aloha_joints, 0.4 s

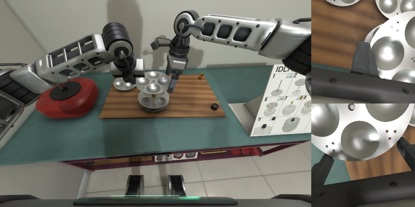R joints 96 25 -93 84 -79 82 -32, 492 -59 164, 0 16 -99, 100 2 0, 110. L joints 76 30 -70 109 -123 100 72, 485 97 167, 43 3 -90, 4 -100 -1, 0. Torso joints 365. Base. Head 0 50. Camera 117 0 453, 64 0 -77, 0 -100 0
[1.320, 0.527, -1.216, 1.910, -2.148, 1.751, 1.257, 0.00, 1.679, 0.432, -1.623, 1.465, -1.386, 1.440, -0.565, 1.00, 0.365, 0.000, 0.000, 0.000, -0.002, 0.871]

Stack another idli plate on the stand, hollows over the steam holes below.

[1.301, 0.527, -1.224, 1.914, -2.162, 1.724, 1.258, 0.00, 1.661, 0.430, -1.626, 1.471, -1.395, 1.413, -0.563, 1.00, 0.365, 0.000, 0.000, 0.000, -0.002, 0.871]
